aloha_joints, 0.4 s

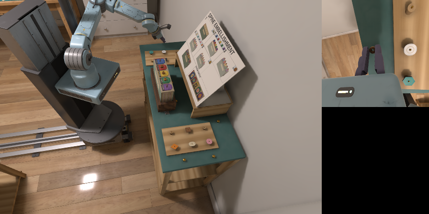R joints -103 72 -80 107 -67 -54 -26, 420 475 856, 51 28 -82, 47 -88 0, 14. Torso joints 459. Base. Camera 708 -609 1670, -14 54 -83, 95 30 4
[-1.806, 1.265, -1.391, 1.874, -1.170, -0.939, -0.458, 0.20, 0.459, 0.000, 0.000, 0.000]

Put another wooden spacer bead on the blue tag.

[-1.814, 1.122, -1.526, 1.950, -1.280, -1.034, -0.488, 0.14, 0.459, 0.000, 0.000, 0.000]
